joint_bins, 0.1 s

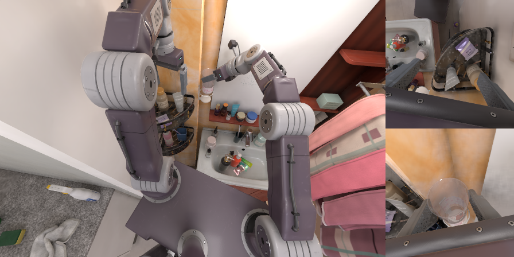R joints -26 50 46 39 52 122, 577 212 1375, 27 69 -67, 93 -37 0, 70. L joints 20 7 81 0 92 -20, 363 301 1445, 0 0 -100, 0 100 0, 110. Torso joints 920. Camera 6 33 1819, 49 23 -84, 43 -90 0

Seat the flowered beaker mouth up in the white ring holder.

128 130 134 133 122 121 151 128 128 128 128 128 128 255 128
